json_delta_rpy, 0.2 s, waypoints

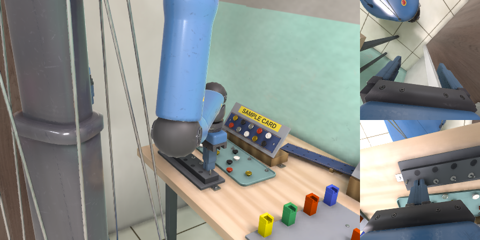R 279 -197 44, 0 0 -100, 57 82 0, 3. L 371 342 137, 0 0 -100, 5 100 0, 94. Base. Camera -652 -490 617, 84 36 -40, 40 -92 2

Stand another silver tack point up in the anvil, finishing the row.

{"right": {"position": {"x": -1.0, "y": 0.1, "z": -2.3}, "rotation": {"roll": 0.1, "pitch": 0.2, "yaw": 0.0}, "grip": 0.00}, "left": {"position": {"x": 0.6, "y": -0.3, "z": -0.1}}}
